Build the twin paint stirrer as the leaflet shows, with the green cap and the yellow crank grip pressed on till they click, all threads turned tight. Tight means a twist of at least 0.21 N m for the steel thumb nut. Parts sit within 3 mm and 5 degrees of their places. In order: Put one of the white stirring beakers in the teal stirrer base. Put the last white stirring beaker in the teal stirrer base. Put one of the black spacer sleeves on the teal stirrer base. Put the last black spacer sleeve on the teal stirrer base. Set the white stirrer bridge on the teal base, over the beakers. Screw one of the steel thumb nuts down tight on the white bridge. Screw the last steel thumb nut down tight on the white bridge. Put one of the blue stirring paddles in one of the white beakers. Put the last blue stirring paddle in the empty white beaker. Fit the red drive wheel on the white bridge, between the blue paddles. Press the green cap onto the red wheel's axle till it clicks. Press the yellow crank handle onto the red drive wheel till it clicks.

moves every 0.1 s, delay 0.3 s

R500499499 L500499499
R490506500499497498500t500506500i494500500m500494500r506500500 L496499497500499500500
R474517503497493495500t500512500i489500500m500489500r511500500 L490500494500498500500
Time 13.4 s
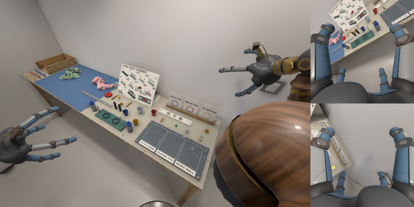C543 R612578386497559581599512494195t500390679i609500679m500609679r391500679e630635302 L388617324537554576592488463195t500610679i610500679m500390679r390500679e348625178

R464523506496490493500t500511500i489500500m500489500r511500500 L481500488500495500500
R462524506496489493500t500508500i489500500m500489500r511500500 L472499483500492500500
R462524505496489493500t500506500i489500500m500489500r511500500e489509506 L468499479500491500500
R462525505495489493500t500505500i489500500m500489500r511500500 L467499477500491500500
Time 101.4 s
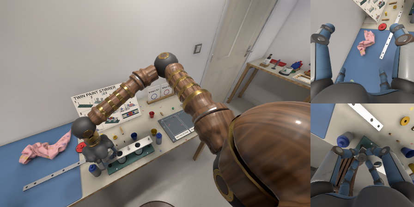C543 R433665315500600500595500532039t500471679i529499679m500529679r471500678e513560373 L320617278515554583599488490195t500610679i610500679m500390679r390500679e369633152

R501499498500509500500
R501500499500515501500t500506499i494500499m500494499r505500500e498500499
R501500499500522501500t500506499i493500499m500494499r506500499
R502499500500532500500t500501500i499500500m500499500r506500500
R502499500500541500500i499500499r505500500e501504501
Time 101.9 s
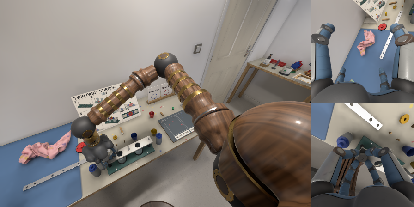C543 R433665315501600500597499526031t500475679i525500680m500526679r474500679e513561373 L320617278515554583599488490195t500610679i610500679m500390679r390500679e369633152

R502500499500546500500t500503499i496500498m500497499r502500499
R501500499500547500500t500508496i489500495m500490495r508500494e499504500
R501500500500546500500t500512494i483501492m500484492r515499491
R501499499500546500500t500514493i481501491m500483491r517499490e499504500
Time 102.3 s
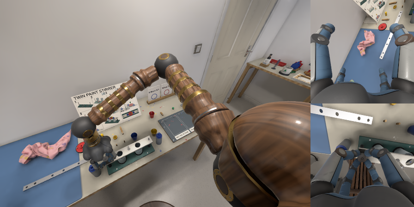C543 R433665315500600500598500479027t500477680i523500680m500523679r478500680e514561373 L320617278515554583599488490195t500610679i610500679m500390679r390500679e369633152

R502499499500547500500i483500491m501483491
R502499499500547500500
R502499499500546500500e498505499
R502499499500546500500
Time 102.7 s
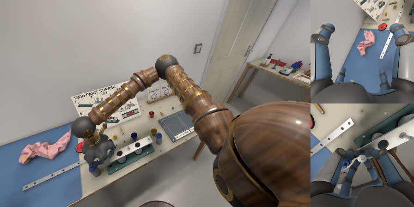C543 R433665315500600500561500420023t500478679i521500679m499521678r479500678e514563373 L320616278515554583599488490195t500610679i610500679m500390679r390500679e369632152

R502499499500546500500
R502499499500547500500e500506500
R502499499500547500500r517498490
R502499499500546500500e501506501
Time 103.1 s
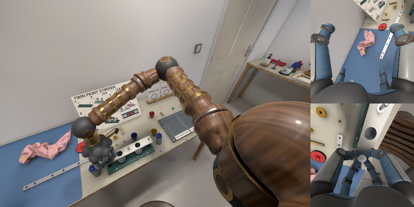C543 R433665315500600500494500400022t500479679i521500679m499521678r479500678e515565373 L320616278515554583599488490195t500610679i610500679m500390679r390500679e369632152

R502499499500546500500
R502499499500547500500e499505500
R502499499500547500500
R502499499500546500500i484498492m503483491
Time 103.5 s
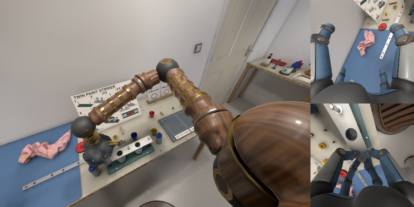C543 R433665315500600500430500428022t500479679i521500678m499521678r479500678e516568374 L320616278515554583599488490195t500610679i610500679m500390679r390500679e369632152

R502499499500546500500e501509500
R502499499500546500500
R502499499500547500500e499507499
R502499499500547500500
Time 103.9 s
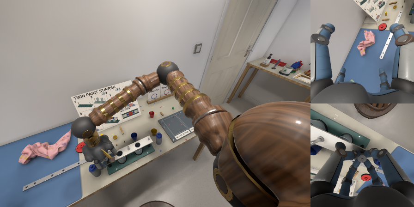C543 R433665315500600500400500491022t500479679i521500678m499521678r479500678e516571374 L320616277515554583599488490195t500610679i610500679m500390679r390500679e369632152

R502499499500546500500e501508500
R502499499500546500500
R502499499501546500500e501510500
R502499499501547500500e499508499
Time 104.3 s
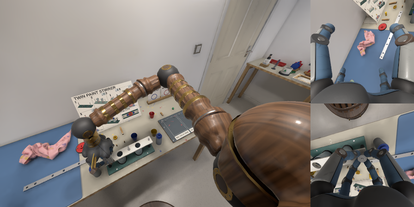C543 R433666315500600500419500559022t500479679i521500679m499521678r479500678e517576374 L320617277515554583599488490195t500610679i610500679m500390679r390500679e369633152

R502499498500547500500
R502499499500546500500m501483491r517497491e500510499
R502499499500546500500
R502499498500542500500e501511499
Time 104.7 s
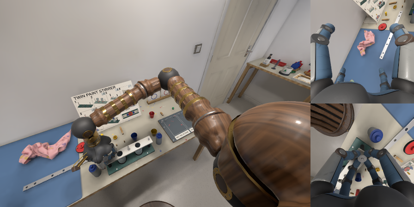C543 R433665315500600500468500595022t500479679i521500679m500521678r479501678e518579374 L320617277515554583599488490195t500610679i610500679m500390679r390500679e369633152

R502499499500525500500
R502499499500508500500
hold
hold
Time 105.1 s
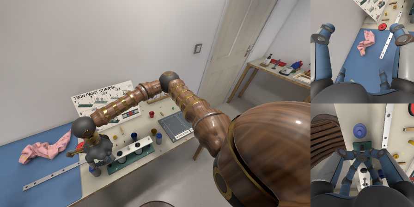C543 R433665315500600500543500590022t500479679i521500679m500521678r479500678e519583374 L320617277515554583599488490195t500610679i610500679m500390679r390500679e369632152

R501499499500495500500t500509495i488499494m501488494r512497494
R501499499500491500500t500503499i497500499m500496499r503499499
R502499498500485500500t500499500i501500500m500501500r499500500
R502499498500477500500t500499500i501499500m501501500e497494500
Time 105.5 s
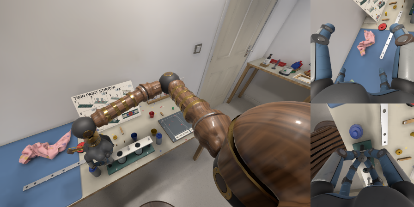C543 R433665315500600500550500587022t500479679i521500679m500521678r479500678e519584374 L320617277515554583599488490195t500610679i610500679m500390679r390500679e369633152

R501500499500467500500t500498499i501499499m501502499r498500499
R501499500500458500500t500497500i501499499m501502499r497500500e496489500
R501499500500454500500t500494500i506499499m501506499r493500500
R501499500500453500500i506499499m501506499r493500500e497491500
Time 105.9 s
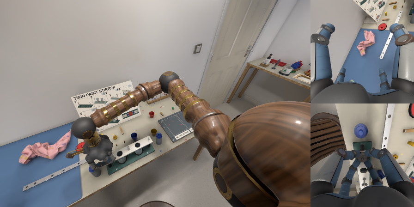C543 R433665315500600500529500596026t500478679i524501680m499523679r478500679e519582374 L320617277515554583599488490195t500610679i610500679m500390679r390500679e369633152

R502500499500454500500i505500500m501504500r496500500e497490500
R502499499500454500500i502500501m500502501
R501499500499453500500m500500501e496490499
R501499500500453500500i499500500
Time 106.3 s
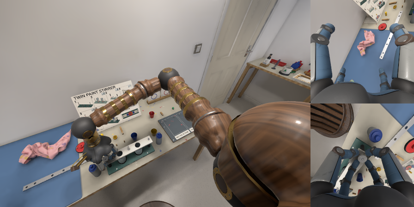C543 R433665315500600500463500593036t500472679i528500678m500528678r472500678e518578374 L320617278515554583599488490195t500610679i610500679m500390679r390500679e369632152

R501499500500454500500
R501499500500454500500e496492499
R501499500500454500500
R502499499500454500500e497494499
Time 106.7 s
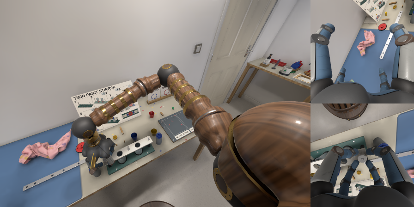C543 R433665315500600500411500546039t500471679i530500679m500530679r471500678e517573374 L320617278515554583599488490195t500610679i610500679m500390679r390500679e369632152

R501499500500454500500
R501500500500454500500e496494499
R502500500500453500500
R501499500500453500500e497493499
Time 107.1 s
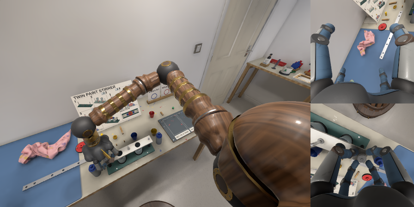C543 R433665315500600500403500478039t500471679i529500679m500529679r471500678e516570374 L320616278515554583599488490195t500610679i610500679m500390679r390500679e369632152

R501499499500454500500
R501499499500454500500e495493498
R502499500500454500500
R502500500500454500500e497496499
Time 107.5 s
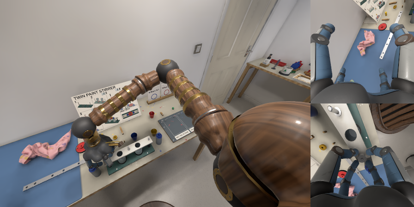C543 R433665315500600500441500419039t500471679i529500679m500529679r471500678e515567374 L320616278515554583599488490195t500610679i610500679m500390679r390500679e368632152

R501500499500453501500
R501499499500453501500e496494498
R502499499500454500500
R501499500500454500500e496495498
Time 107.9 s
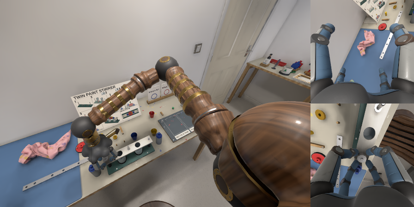C543 R433665315501600500508500400039t500471679i529500679m500529679r471500678e514565373 L320616278515553583599488490195t500610679i610500679m500390679r390500679e369632152

R501499500500454500500
R502499500500454500500e499496500
R502499500500454500500
R501499500500453500500e499496500
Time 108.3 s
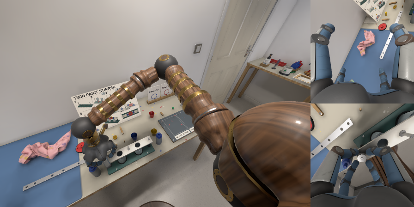C543 R433665315500600500571500430039t500471679i529500679m500529679r471500678e514562373 L320616278515554583599488490195t500610679i610500679m500390679r390500679e369632152

R501500499500453500500
R501499499500458500500e498497499
R502499500500476500500
R502499500500493500500
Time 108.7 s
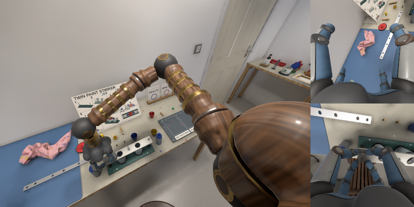C543 R433666315500600500600500493039t500471679i529500679m500529679r471500678e513561373 L320617278515554583599488490195t500610679i610500679m500390679r390500679e369633152

hold
hold
hold
hold
